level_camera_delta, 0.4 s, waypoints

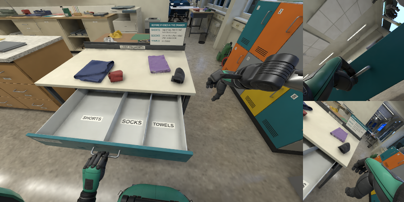R 259 301 333, 1 99 16, 6 -16 98, 56, tips 15 11 125, 21 82 125, 4 82 125, -12 83 122, -28 84 109. L -232 541 147, 10 35 93, -5 94 -35, 0, tips 15 -38 123, 19 -50 124, 5 -51 123, -13 -52 122, -28 -51 109. Base. Head 6 36. Camera 1232, -1 73 68, 100 2 0

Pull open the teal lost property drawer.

R500500500500500500499t500500500i500500500m500500500r500500500l500499500 L500499491500500499500t502482493i500509496m500503499r500503499l500501500 B500500500 E499500
